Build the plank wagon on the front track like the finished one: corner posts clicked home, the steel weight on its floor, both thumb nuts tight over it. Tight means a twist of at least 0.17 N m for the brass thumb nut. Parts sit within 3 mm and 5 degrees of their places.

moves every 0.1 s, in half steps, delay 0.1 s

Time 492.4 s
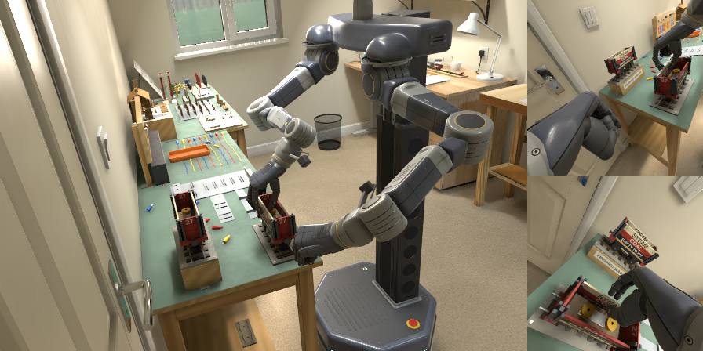C526 R483649504493600501404493472016t515532624i523562626m507563626r490540565l479539558e488604586 L509644436487592537595523477000t521456581i517452625m506456574r490460566l478461560e599589455

R501468502
R500456508r500500501
R499450518
R495460538
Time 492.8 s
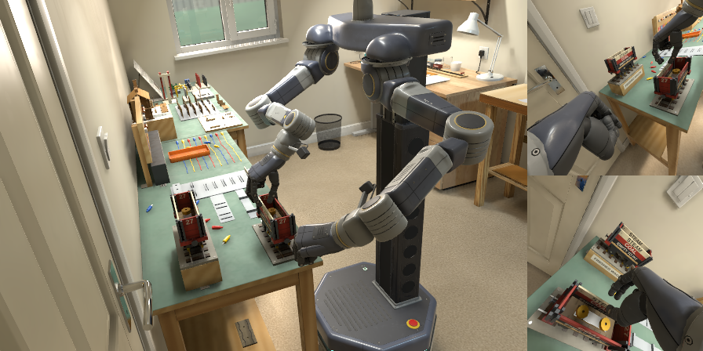C526 R483642505493600501404493472016t515532624i523562626m507563626r490540566l478539560e487602586 L509644436487592537595523477000t521456581i517452625m506456574r490460566l478461560e599589455

R490482562e474502546
R487504584501500498500e471514569
R485516598e476528587
R486520604501500498500e483532597
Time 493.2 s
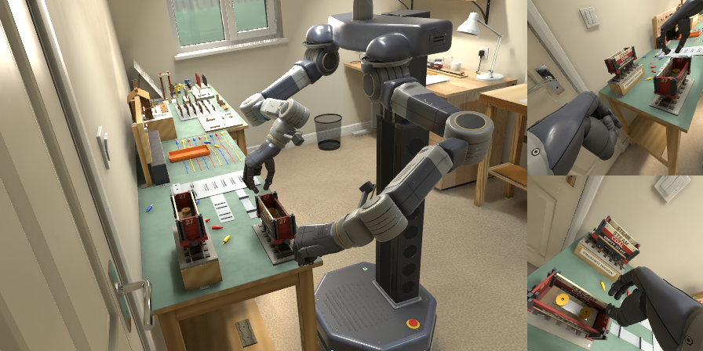C526 R481639520493600501404494472016t515532624i523562626m507563626r490540566l478539560e482603596 L509644436487592537595523477000t521456581i517452625m506456574r490460566l478461560e599589455

R485520606501500498500e487528605
R485520606501500496500e495526607
R486518604e505522610
R484518604501500498500e514516613
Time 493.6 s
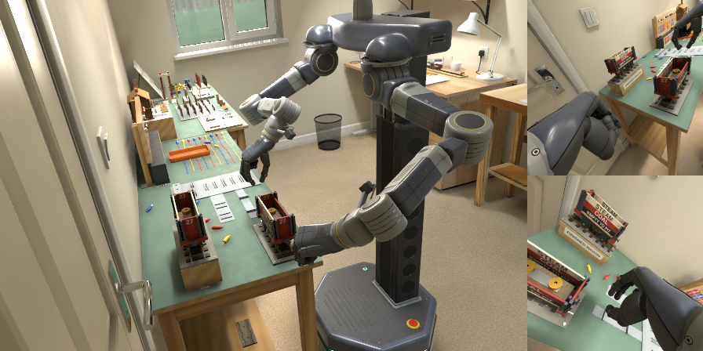C526 R477644542495600501404496472016t515532624i523562626m507563626r490540566l478539560e479609619 L509644436487592537595523477000t521456581i517452625m506456574r490460566l478461560e599589455

R483520606501500498500e523512618
R485520606501500498500e533508620
R485518606501500498500e541496621
R483520606501500498500e551486622
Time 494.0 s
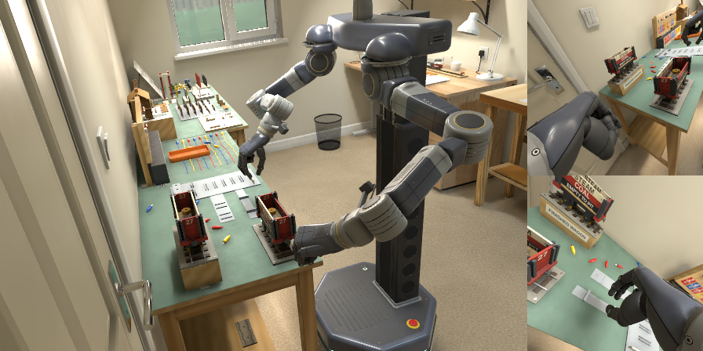C526 R474648565496600500404497472016t515532624i523562626m507563626r490540566l478539560e485612646 L509644437487592537595523477000t521456581i517452625m506456574r490460566l478461560e599589455

R482520607501500498500e563478619
R482518607501500498500e573470614
R483518606501500498500e581460606
R483520606501500498500e586452595
